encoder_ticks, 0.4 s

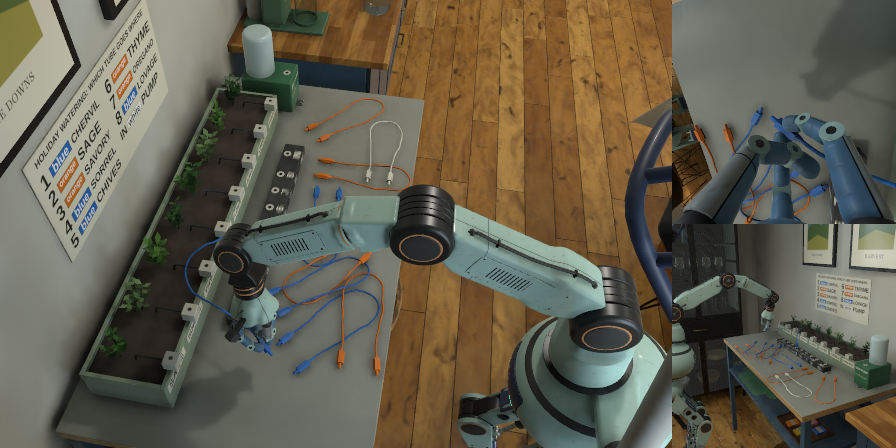R joints -1 50 61 14 71 34, 590 66 914, -17 22 -96, 75 -60 -27, 17, tips 0 27 104, 10 1 144, -11 2 144. Torso joints 275. Base. Camera 342 663 2072, 11 -63 -77, -98 -17 1
2038,2615,2742,2202,2861,2439,17,0,27,104,10,1,144,-11,2,144,275,0,0,2048

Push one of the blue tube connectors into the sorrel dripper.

1971,2481,2931,1914,2492,2588,1,0,27,105,-4,0,137,2,1,138,275,0,0,2048
